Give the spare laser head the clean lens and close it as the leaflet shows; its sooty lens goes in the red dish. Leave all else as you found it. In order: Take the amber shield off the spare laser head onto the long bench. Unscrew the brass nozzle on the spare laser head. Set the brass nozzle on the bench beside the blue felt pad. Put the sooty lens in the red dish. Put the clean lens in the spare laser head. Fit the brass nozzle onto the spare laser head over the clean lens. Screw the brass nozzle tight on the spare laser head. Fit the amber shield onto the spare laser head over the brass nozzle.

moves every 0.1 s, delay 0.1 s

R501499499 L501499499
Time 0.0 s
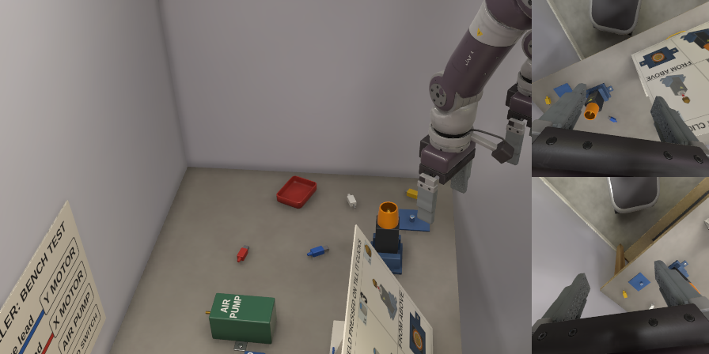C538 R613703518500600500432500427094e638583500 L566699476501600500431500427094e584584442

B500499504
B501495514
B502490526
B503486539
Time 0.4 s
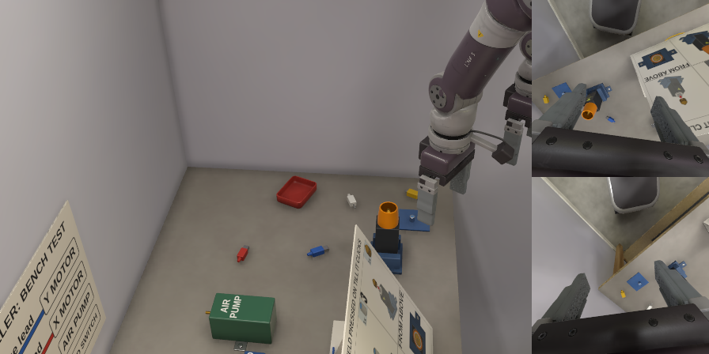C538 R610703518500600500435500424094e637583502 L566699474501600500434501424094e585584441

B503482551
R501500501 B504479560
B505477566
B506475571
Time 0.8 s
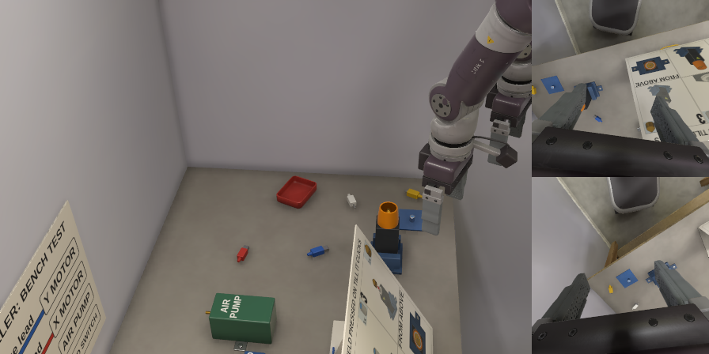C538 R602703519500600500447500415094e632583506 L565699469501600500446500416094e588584439

B506474574
B506474573
B505475569
B505477564
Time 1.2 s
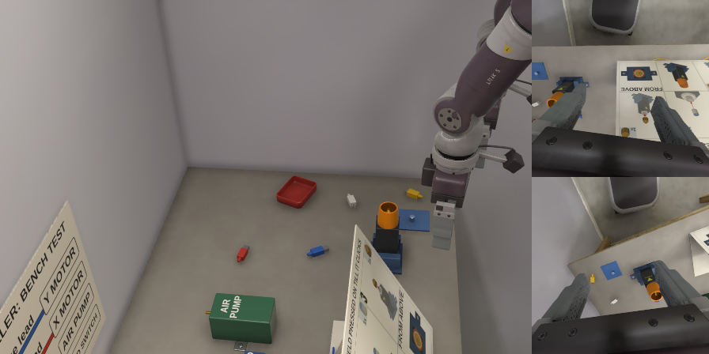C538 R590703518500600500467500406094e622583512 L565699461501600500467500406094e594584437

B504480557
B503484547
B502488534
B502492522
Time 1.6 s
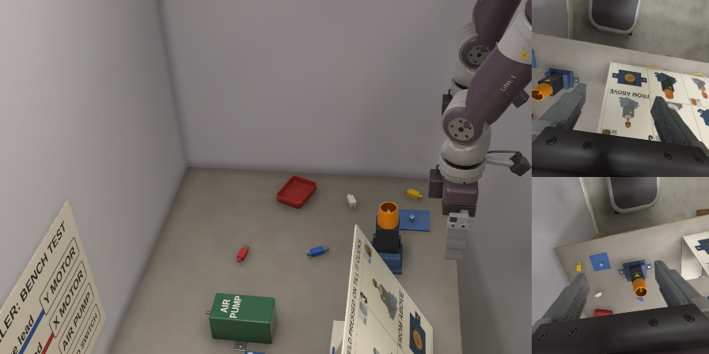C538 R582703516500600500483500401094e614583515 L566699456501600500482500402094e599584436

hold
hold
hold
hold
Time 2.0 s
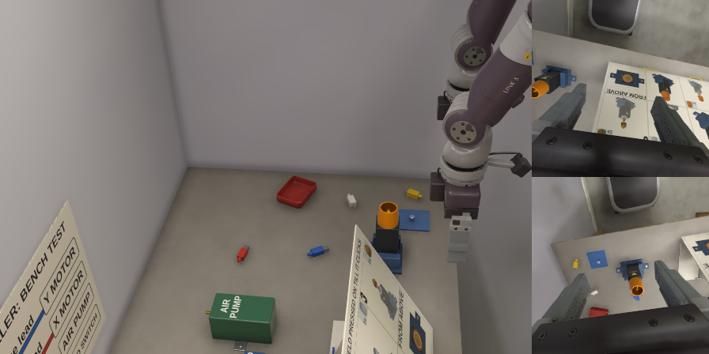C538 R580703515500600500485500401094e612583515 L566699455501600500485500401094e600584436

hold
hold
R495500500500504500470
R488501499500508500500
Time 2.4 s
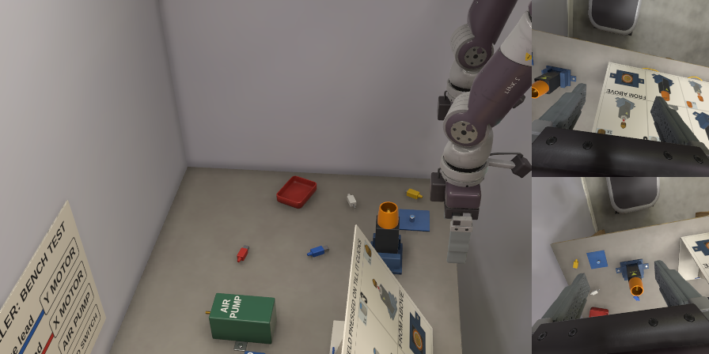C538 R580703515500600500484500401094e612583515 L566699455501600500485500401094e600584436

R480504498500513500500
R475507497500516500500
R474510498500518501500
R474511498500519501500
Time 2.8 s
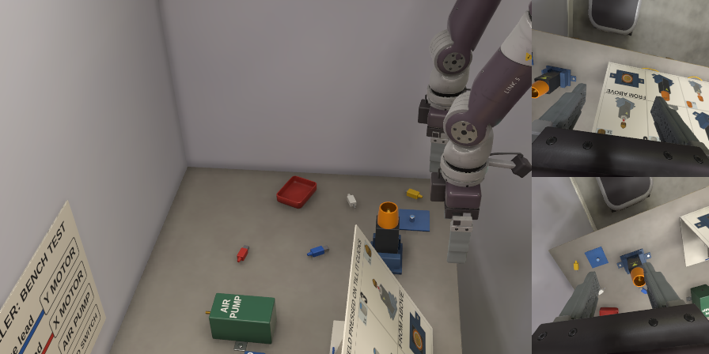C538 R571706515501600500464500407064e605587515 L566699455500600500485500401094e600584436

R474512498500518501500
R475514498500518501500
R477516498500518501500
R478518498500519501500
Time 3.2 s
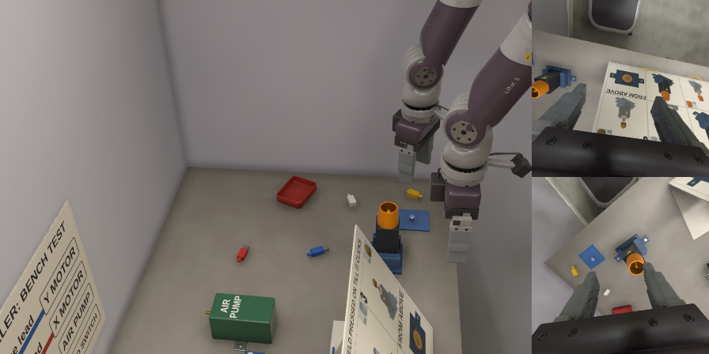C538 R559712514501600500439500420064e595594515 L566699455500600500485500401094e600584436

R481520498500519501500
R484522498500518501500
R488523499500517501500
R492522499500515501500
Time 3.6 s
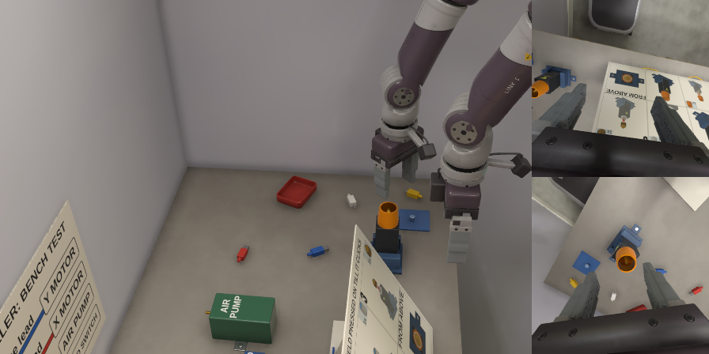C538 R550723514501600500418501443064e584605515 L566699455501600500485500401094e600584436

R496520499500511501500
R499516500500506501500
R501508500
hold
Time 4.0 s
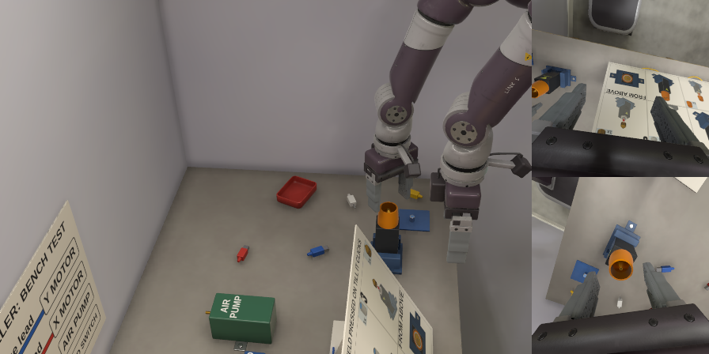C538 R548730514500600500412500453064e581611515 L566699455501600500485500401094e600584436

hold
hold
hold
hold
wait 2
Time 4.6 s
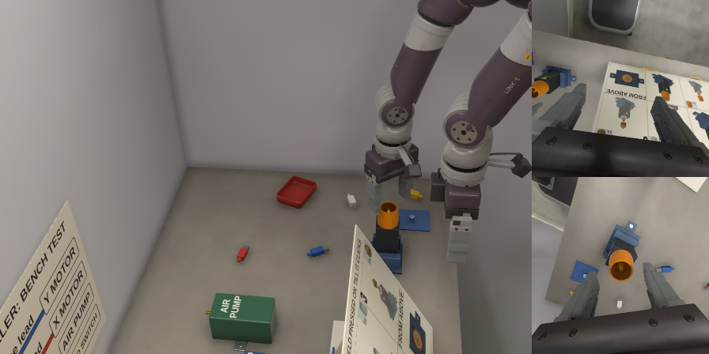C538 R548730514500600500412500453064e581611515 L566699455501600500485500401094e600584436

hold
R502507499
R501516499
R501520499
R500520499
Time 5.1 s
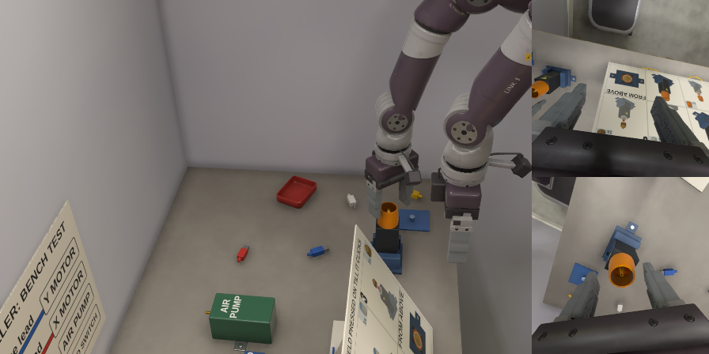C538 R549735514500600500412500453064e579613515 L566699455501600500485500401094e600584436

R501515499
R501510500
R502504500
hold
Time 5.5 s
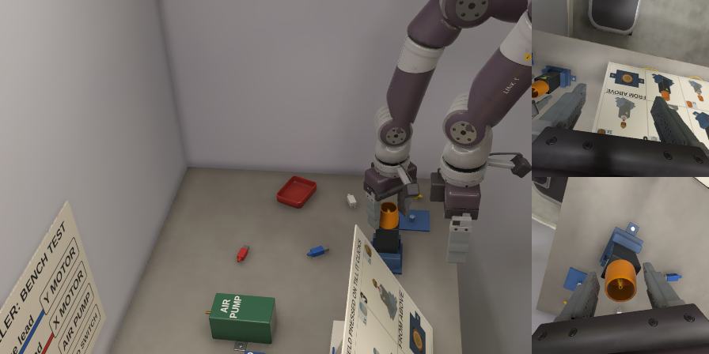C538 R549741514500600500412500453064e576619514 L566699455501600500485500401094e600584436

R501499500
R501500500500500500460
R501499500500500500460
R501499500500500500460
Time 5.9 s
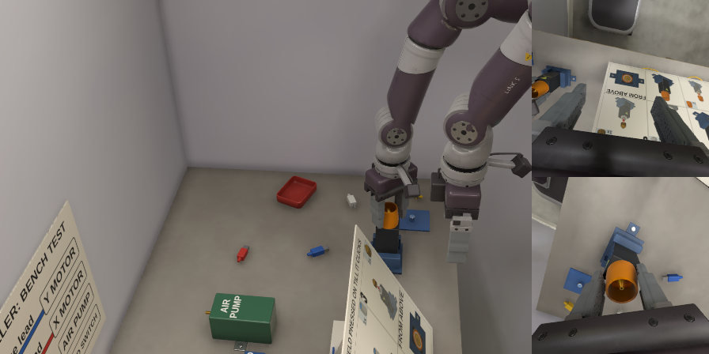C538 R548741513500600500412500452042e576620514 L566699455501600500485500401094e600584436

R502499500500500500490
R502499500500500500490
R502499500500500500490
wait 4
R501489501500504500500
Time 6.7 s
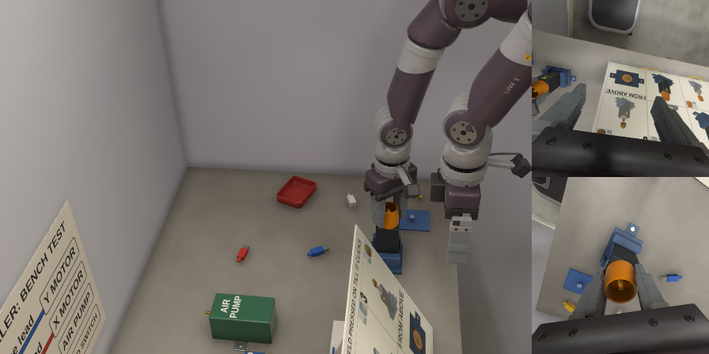C538 R548741513500600500412500453042e576619514 L566699455501600500485500401094e600584436

R500478502501508500500
R496471506501512500500
R491469510500516500500
R486472515500517499500
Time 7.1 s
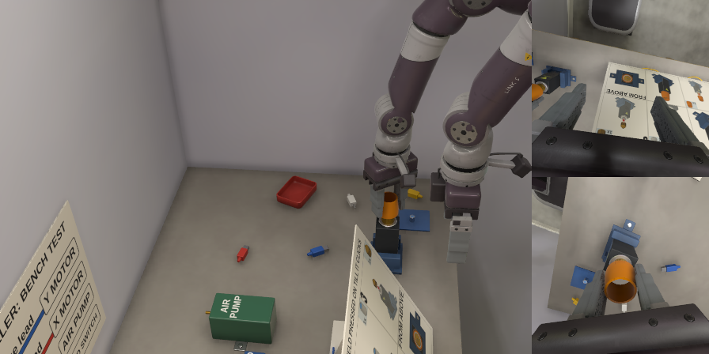C538 R547731515499600500406500466042e580611516 L566699455501600500485500401094e600584436

R483479519500518499500
R480489522500518500500
R479498523500517501500
R480507522501518501500
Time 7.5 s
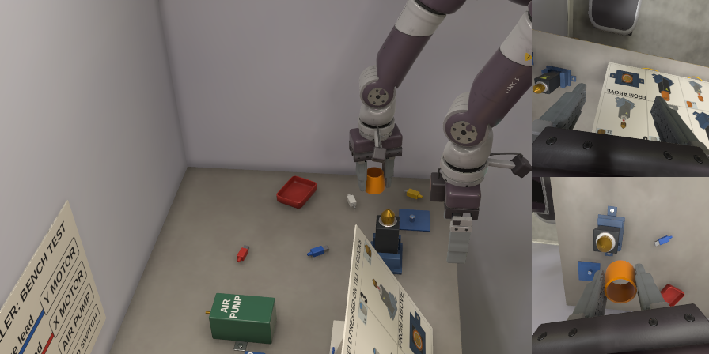C538 R539724524501600500400501493042e580611522 L566699455501600500485500401094e600584436

R481516521501518500500
R483524519500518501500
R486531517500518501500
R488537513501518501500
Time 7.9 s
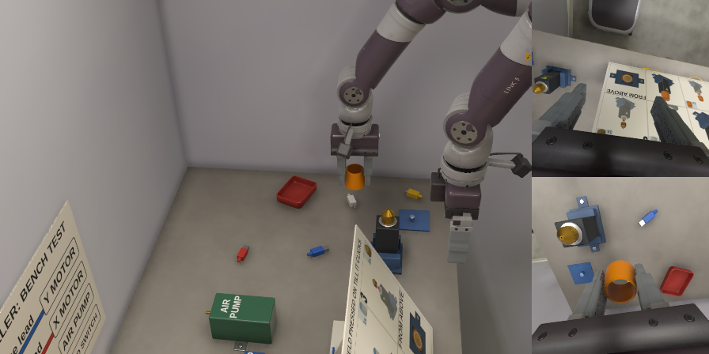C538 R532731533501600500401501517042e575620526 L566699455501600500485500401094e600584436

R491541510501518501500
R494541507501517502500
R496540504500515502500
R499537502500514501500
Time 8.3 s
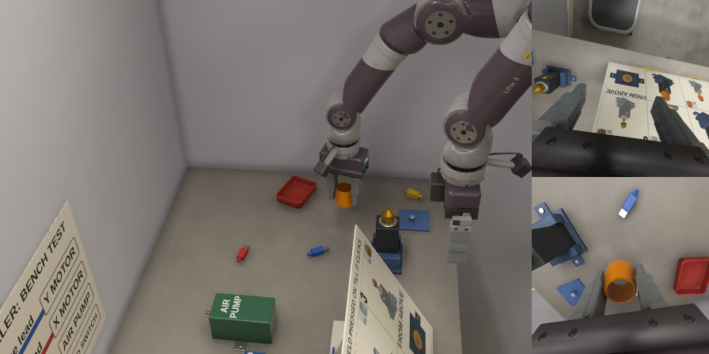C538 R527750538501600500411501546042e569641530 L566699455501600500485500401094e601583436

R500532501501512501500
R500527500501509501500
R500522499500507501500
R501515499500504501500
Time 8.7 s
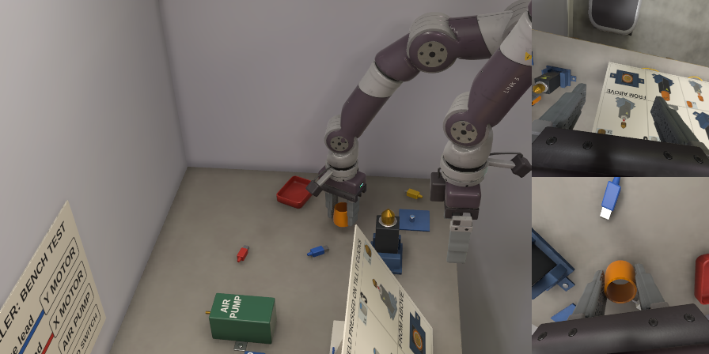C538 R527763539501600500419501559042e568650531 L566699455501600500485500401094e601583436

R501509500
R502505499
R501501499
hold
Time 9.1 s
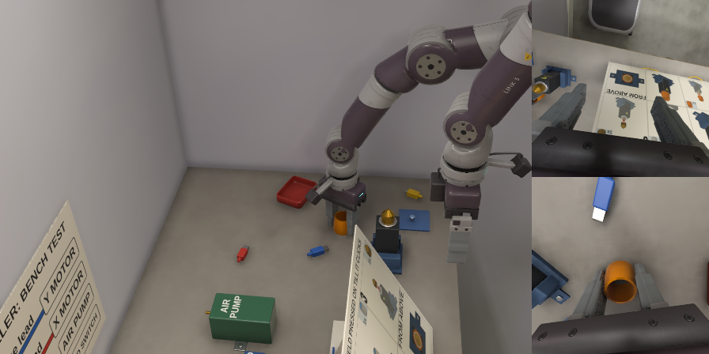C538 R527768539500600500421500562042e568655531 L566699455501600500485500401094e601583436

hold
R501499500500500500522
hold
hold
hold
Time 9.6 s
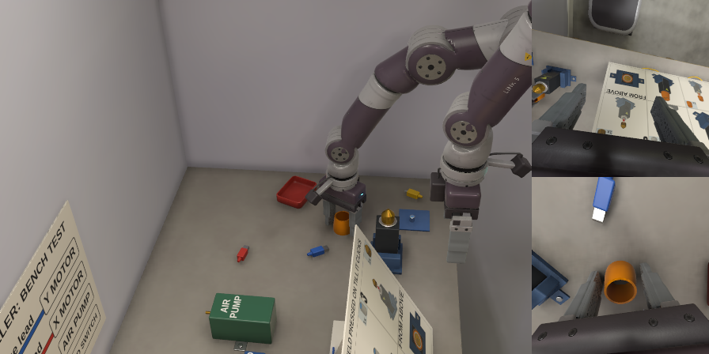C538 R527768539500600500421500562064e568656531 L566699455501600500485500401094e601583436

R501493499500502500500
R501483499500506500500
R502471498500510500500
R505459495500514500500
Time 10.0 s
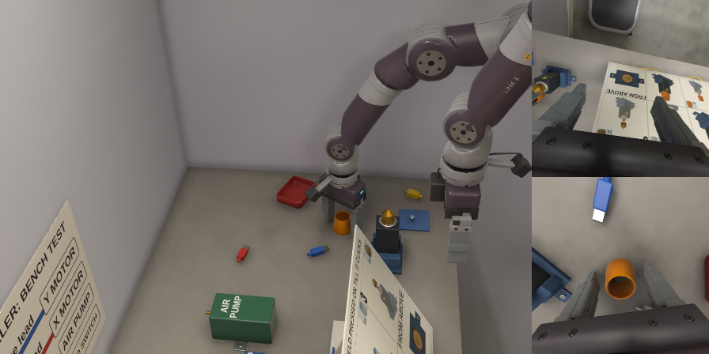C538 R527764539500600500425500567064e568649531 L566699455501600500485500401094e601584436

R510452491500517500500
R514450486500518500500
R519453480500517499500
R523456475500515499500
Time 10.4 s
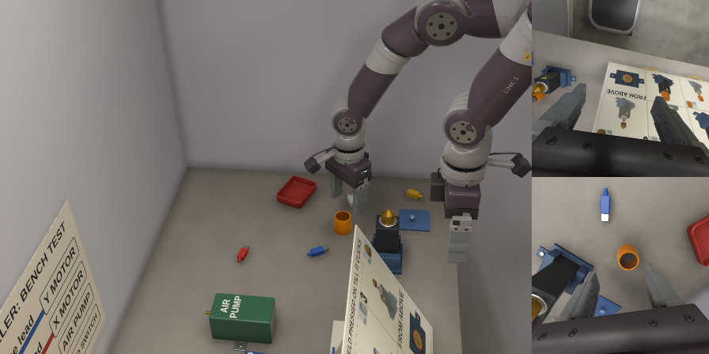C538 R530746535499600500442499581064e571632528 L566699455501600500485500401094e600584436

R527462472500514499482
R530469468499512499500
R529483469499510499500
R526502473500509499500
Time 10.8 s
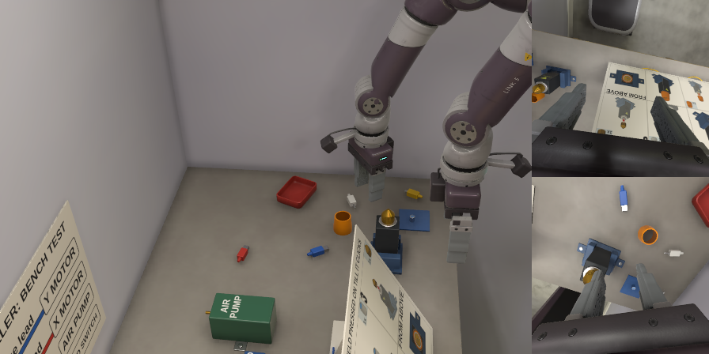C538 R542728521499600500462499593046e580611518 L566699455501600500485500401094e600584436

R519517480500509499500
R511525489499510499500
R505525496499508499500
R502519499500504500500
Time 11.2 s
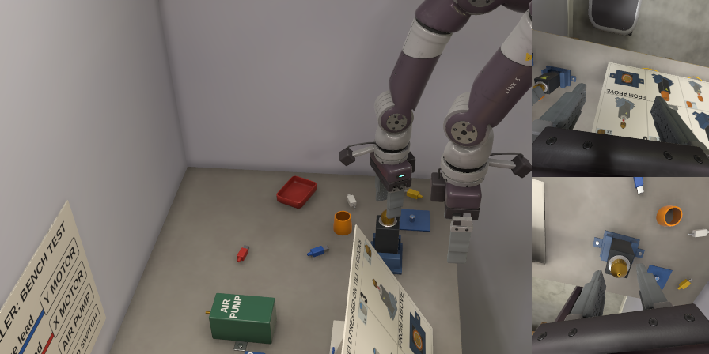C538 R548735514500600500475500597046e579615515 L566699455501600500485500401094e600584436

R502510499
hold
hold
R501499500
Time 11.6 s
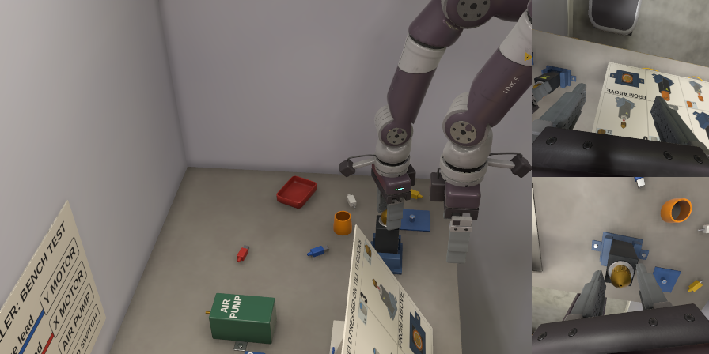C538 R549741513500600500478500598046e577619514 L566699455501600500485500401094e600583436

hold
hold
R501499500500500500460
R501499500500500500460
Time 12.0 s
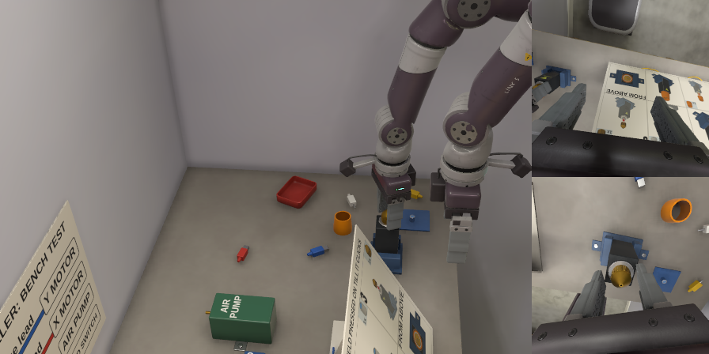C538 R549741513500600500478500598045e577619514 L566699455501600500485500401094e600584436

R501499500500500500468
hold
R501499499500498500500
R501500499500488500500
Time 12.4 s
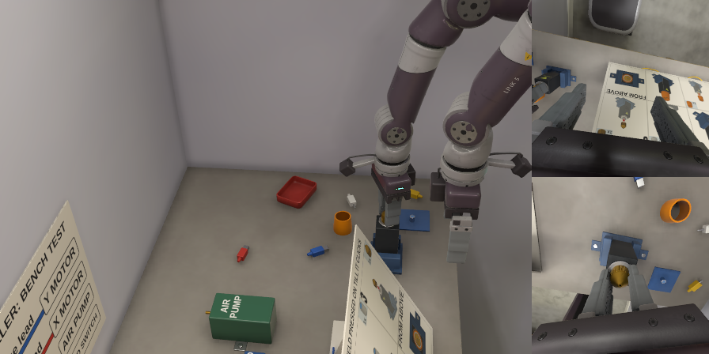C538 R549741514500600500478500598026e577619514 L566699455501600500485500401094e600584436

R500500499500476500500
R500500499500462500500
R500500499500452500500
R500500499500448500500
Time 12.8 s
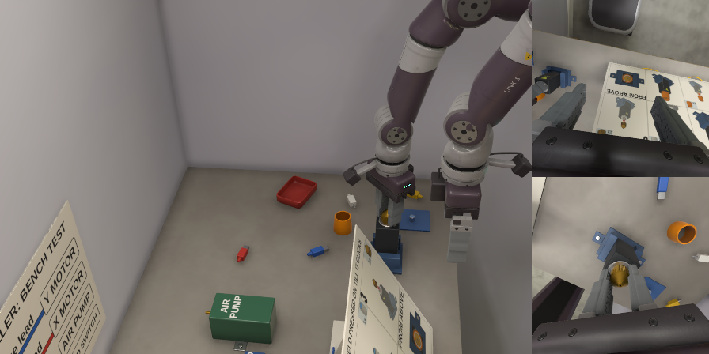C538 R548741514500600500431500573026e577619514 L566699455501600500485500401094e600584436

R500500499500447500500
R501500499500447500500
R501500499500447500500
R501500499500447499500
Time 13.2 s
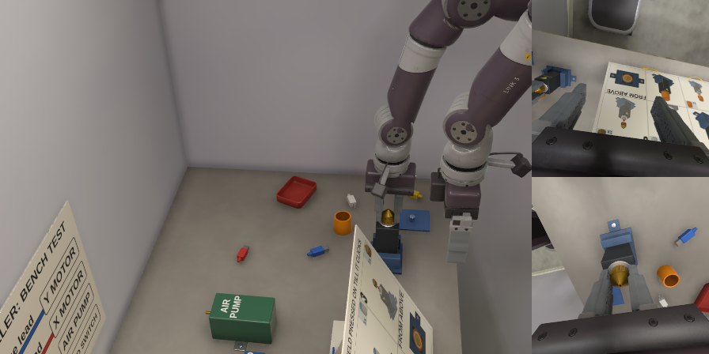C538 R548741514500600500401500511026e577619514 L566699455501600500485500401094e600584436

R501500499500447500500
R502500499500446500500
R502500499500447499500
R502500499500447499500
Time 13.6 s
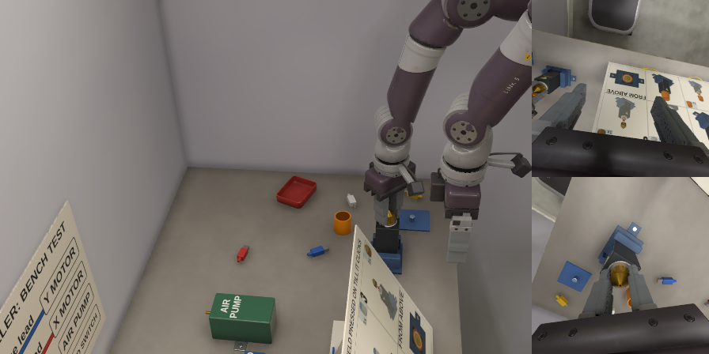C538 R548741514500600500424500435026e577619515 L566699455501600500485500401094e600584436

R502500499500447500500e496499499 Le500500500
R502500499500447500500
R503500499501448500500
R503500500501448500500
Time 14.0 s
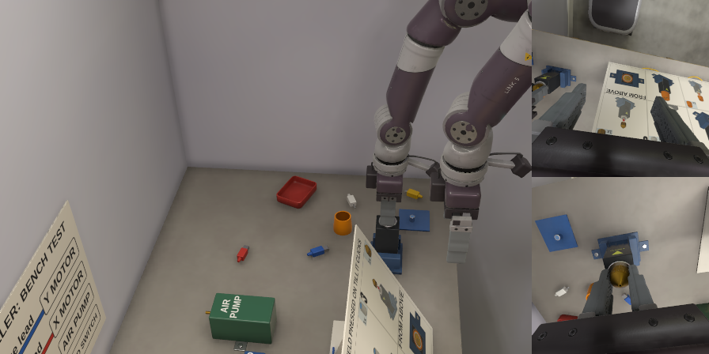C538 R548741514499600500495500400026e576619515 L566699455501600500485500401094e601584436

R503500500500447499500
R503500500500447499500
R503500500501448500500
R502500501501448500500
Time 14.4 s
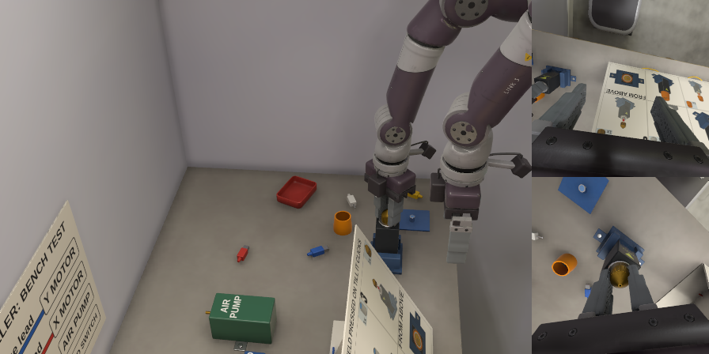C538 R548741513500600500569500427026e576619515 L566699455501600500485500401094e601584436

R502499501500448500500
R502499501500448500500
R502499501501448500500
R501499501501447500500
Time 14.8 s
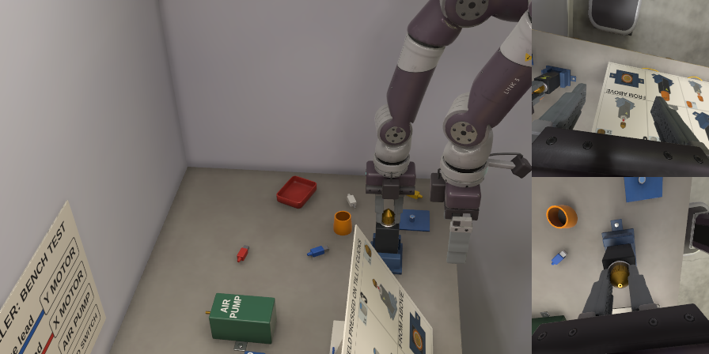C538 R548741513500600499600500499026e576619515 L566699454501600500485500401094e601584436

R501499501500448500500
R501499501500448500500
R501499501501448500500
R501499501500447500500
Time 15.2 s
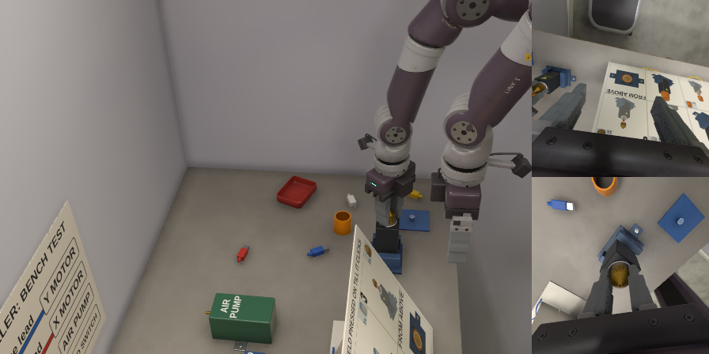C538 R548740513500600500570500571026e576619515 L566699455501600500485500401094e601584436

R500499501500451500510
R500499501500469501509
R500499500500493501500
R502500500500522500500
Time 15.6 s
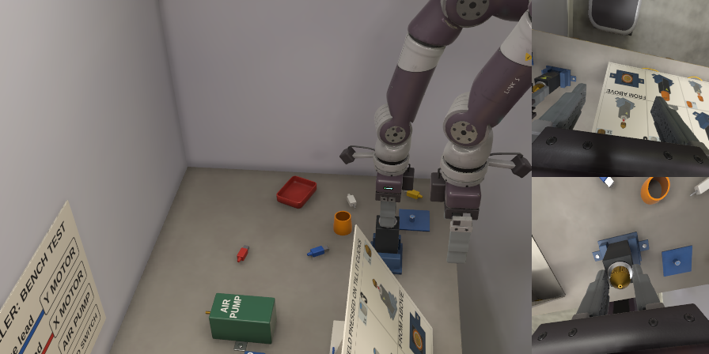C538 R548740514500600500522500598035e576619515 L566699455501600500485500401094e600584436

R501499500500544500500
R501499500500553500500
R501499499500554500500
R501499500500555500500
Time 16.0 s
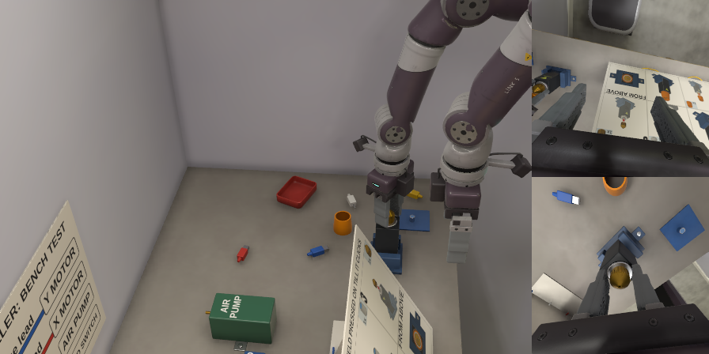C538 R548740514500600499582500558035e576619515 L566699455501600500485500401094e601584436

R501499500500555500500
R501499500500554500500
R501499500500554500500
R501499500500555500500
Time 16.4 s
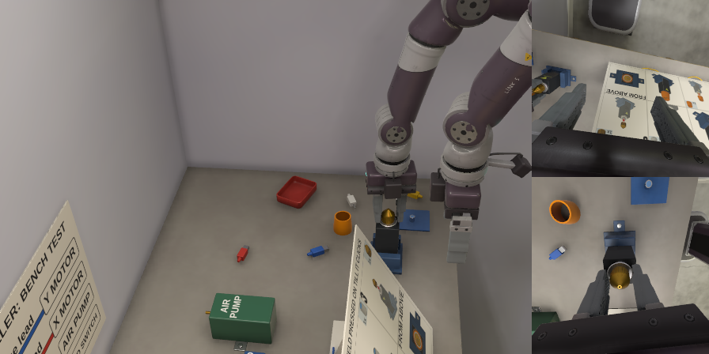C538 R548740514500600500599500487035e577619515 L566699455501600500485500401094e600584436

R501499499500555500500
R501499499500555500500
R501499500500554500500
R501500500500554500500
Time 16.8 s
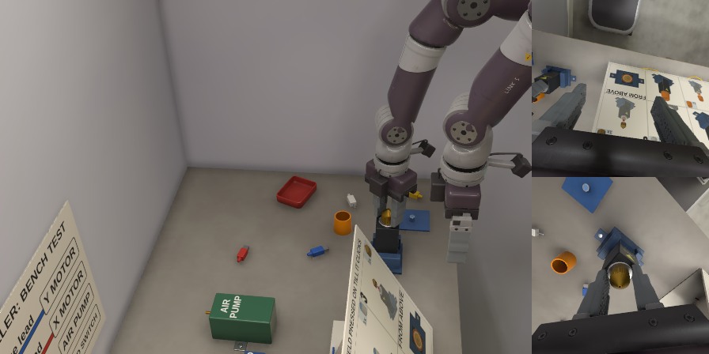C538 R548740514500600500548500412035e577619514 L566699455501600500485500401094e600584436

R501500500500555500500
R501499500499554500500
R501499500499554500500
R501499500500554500500
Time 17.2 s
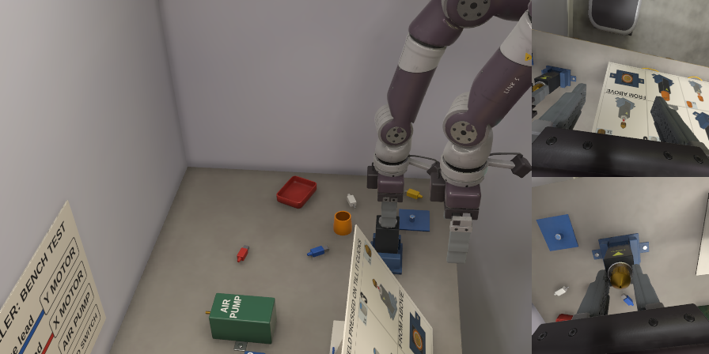C538 R548741514500600500467500406035e577619515 L566699455501600500485500401094e600584436

R501499500500555500500
R501499499500554500500
R501499499500554500500
R501499500500554501500
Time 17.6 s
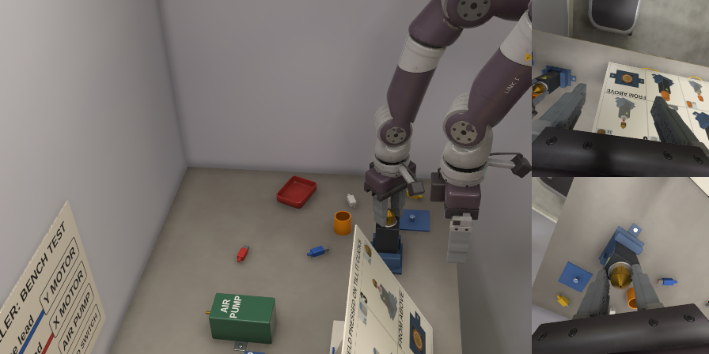C538 R548740514501600500408501461035e577619514 L566699455501600500485500401094e601584436

R501499500500554501500
R501499500500554500500
R501499500500554500500e496500500 Le500500500
R501500500500555500500
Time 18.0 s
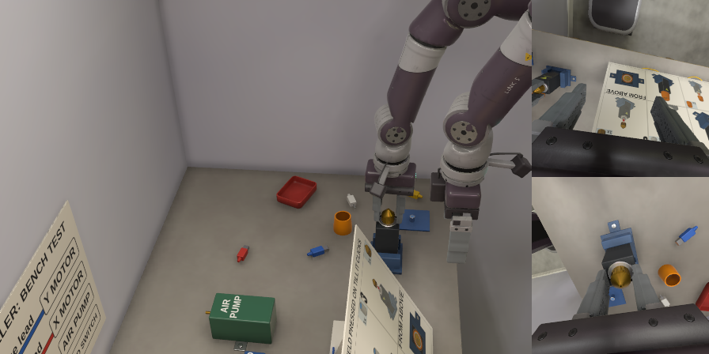C538 R548740514500600500405500533035e577619514 L566699455501600500485500401094e601584436

R501500500500555500500
R501499500500554500500
R501498500500550501500
R501499499500531500500
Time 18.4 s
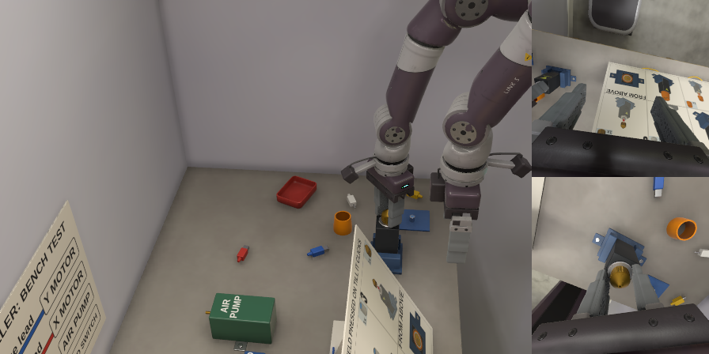C538 R548740514500600500461500592035e576619515 L566699455501600500485500401094e601584436

R501500499500511500500
hold
hold
R501499500500499500465
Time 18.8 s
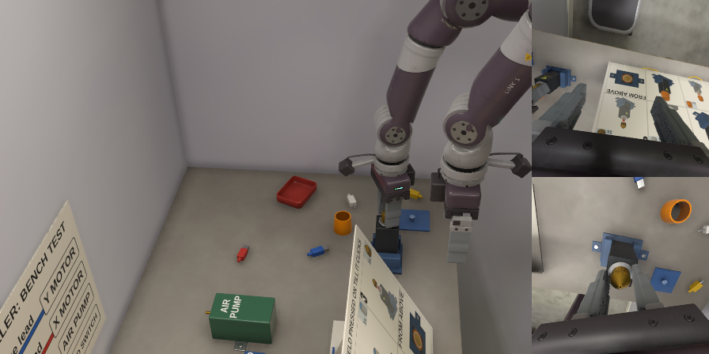C538 R548741514500600500479500598035e576619515 L566699455501600500485500401094e601584436

R502499500500496500500
R502499500500477500500
R502499500500456500500
R502499500500447500500
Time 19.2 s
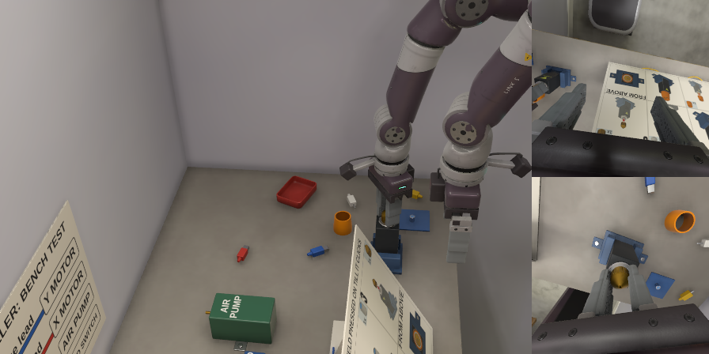C538 R548741514500600500455500589026e576619515 L566699455501600500485500401094e601584436

R502499500501446500500
R502499500500446500500
R501499500500445500500
R501499500500445500500
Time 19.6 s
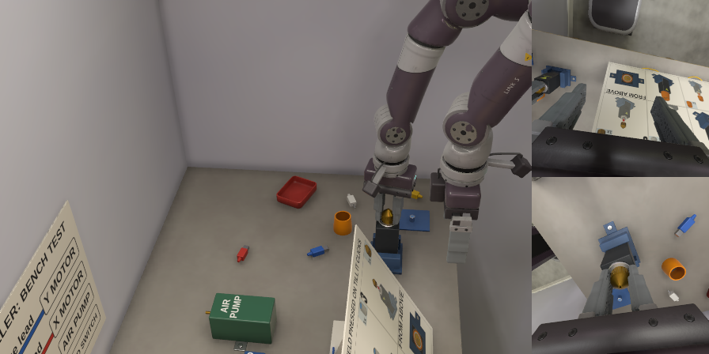C538 R548741514500600500404500527026e576619514 L566699455501600500485500401094e601584436

R501499500500446500500
R501499500500446500500
R501499500500445500500
R501499500500446500500
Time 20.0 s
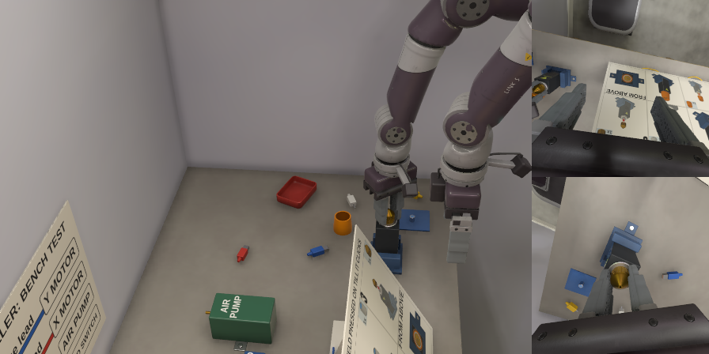C538 R548740514500600500416500446026e576619514 L566699455501600500485500401094e601584436

R501499500500446500500
R501499500500445500500
R501499500500445500500
R501499500500446500500
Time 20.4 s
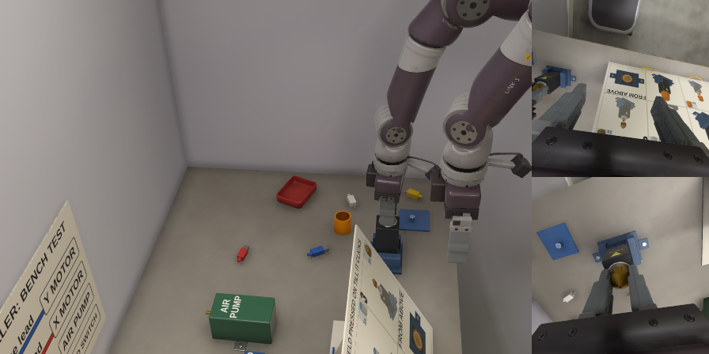C538 R548740514500600500483500401026e576619514 L566699455501600500485500401094e601584436

R501499500500446500500
R501499500500445500500
R501499500500445500500
R501499500500445500500
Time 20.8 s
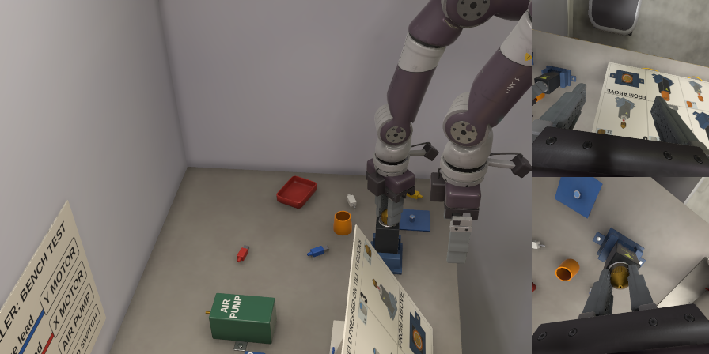C538 R548740514500600500562500422026e577619515 L566699455501600500485500401094e601584436

R501498500500446500500
R501498500500446500500
R501498500500445500500
R501498500500445501500
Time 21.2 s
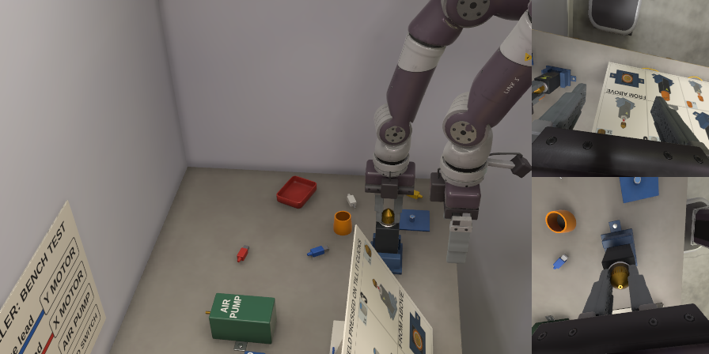C538 R548740514500600499600500493026e577619515 L566699455501600500485500401094e601584436

R501498500500445501500
R501498500501446500500
R501498500500446500500
R502498500500446500500
